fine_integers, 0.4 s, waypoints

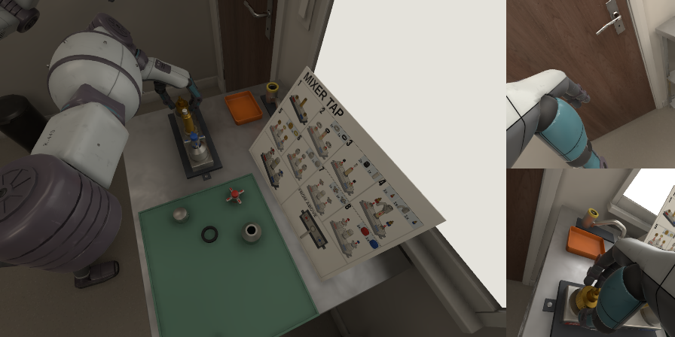R 728 -7 80, 0 3 -100, 94 -35 -1, 40, tips 21 28 153, 34 88 155, 9 89 155. L 705 475 205, 0 0 -100, -100 0 0, 119, tips 22 14 152, 30 -130 154, 6 -130 154. Base. Camera 691 -611 618, 23 47 -85, 91 -41 2
72824,-688,7982,-25684,-17735,-255,4031,2116,2781,15309,3376,8829,15466,918,8875,15467,70533,47544,20504,22219,-22200,-31,11900,2154,1370,15189,2991,-12971,15356,581,-13022,15446,0,0,0

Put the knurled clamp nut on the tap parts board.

72833,-626,7823,-30912,-5180,-79,4021,2141,2861,15321,3473,8895,15467,917,8880,15463,70552,47548,20480,22213,-22198,-8,11900,2154,1370,15189,2991,-12971,15356,581,-13022,15446,4,-3,-7
